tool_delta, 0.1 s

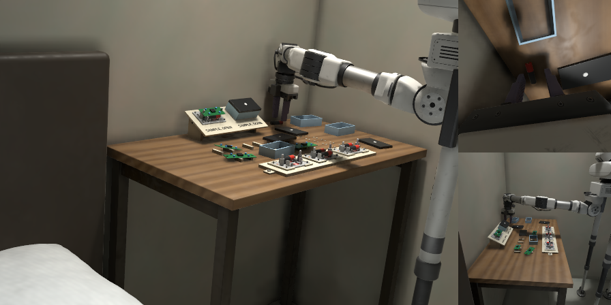R 217 446 2147, -2 100 5, 56 5 -83, 40. Base. Camera 480, 2 27 96, 100 -9 0

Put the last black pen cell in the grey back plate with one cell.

R499501513500500500500 B500500500
